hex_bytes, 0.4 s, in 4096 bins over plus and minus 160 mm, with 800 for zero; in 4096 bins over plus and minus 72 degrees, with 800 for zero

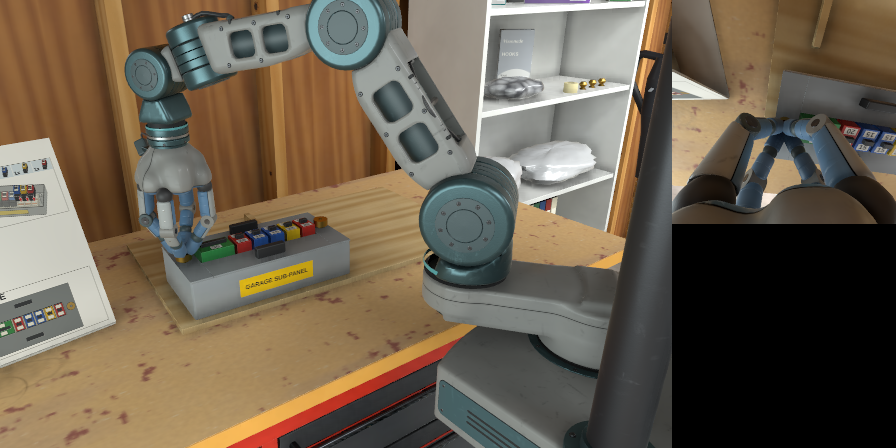R -246 369 807, -1 100 0, 100 1 -6, 6, tips 0 -13 158, 10 0 157, 0 12 159, -12 0 159. Base. Camera 476, -1 39 92, 100 1 0

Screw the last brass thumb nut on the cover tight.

7FD80173F8028097A0FB68007CB8187B28007CC80089182F7B3800808800800800
